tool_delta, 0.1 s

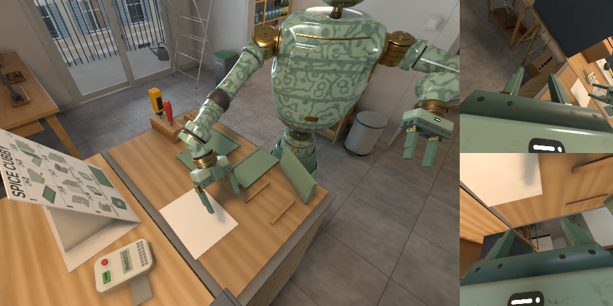R -20 556 391, 37 83 -41, 74 0 67, 96. L 492 410 413, -34 61 -72, -93 -34 15, 50. Base. Camera 704, 0 68 73, 100 1 0

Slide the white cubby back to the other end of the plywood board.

R500500501 L500499501500500500500 B496490519
